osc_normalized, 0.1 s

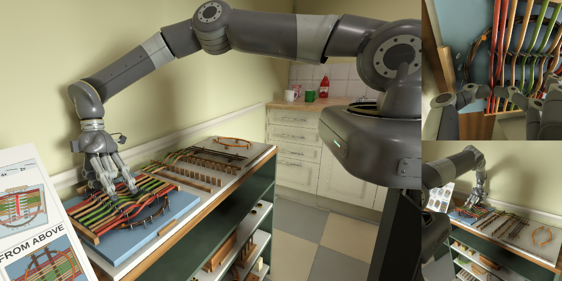R 753 12 61, -10 21 -97, -91 37 18, 5, tips 0 -15 158, 30 111 167, 0 13 160, -30 114 166. Base. Camera 309 518 390, 20 -93 -31, -98 -20 -4

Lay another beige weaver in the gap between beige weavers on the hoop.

[-0.006, -0.014, 0.053, 0.000, 0.001, -0.028, 0.93, 0.000, 0.000, 0.000, 0.000, 0.008, -0.010, 0.000, 0.000, 0.000, 0.000, 0.010, -0.005, 0.000, 0.000, 0.000]
